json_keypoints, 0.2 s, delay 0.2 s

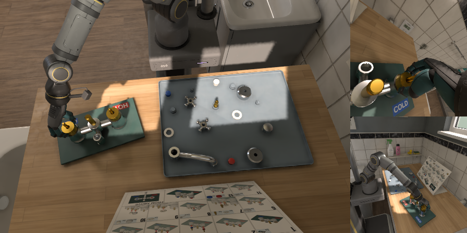R 451 -368 930, 0 1 -100, 83 -57 -1, 33, tips 12 16 104, 21 61 105, 5 62 105. Base. Camera 747 -16 1600, -42 0 -91, 7 100 -3
{"arm": {"points": [451.4, -368.7, 1050.1, 429.2, -352.7, 930.3, 473.1, -382.8, 929.9], "thumb": [11.6, 15.9, 104.4], "index": [21.0, 61.1, 105.2], "middle": [5.3, 62.2, 105.2]}, "base": [0.0, 0.0, 0.000]}

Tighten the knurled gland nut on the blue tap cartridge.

{"arm": {"points": [451.0, -367.8, 1049.8, 438.5, -353.1, 929.8, 463.5, -382.3, 929.8], "thumb": [19.0, 51.9, 90.4], "index": [17.8, 42.5, 99.3], "middle": [5.0, 43.3, 97.4]}, "base": [0.1, 0.0, 0.000]}
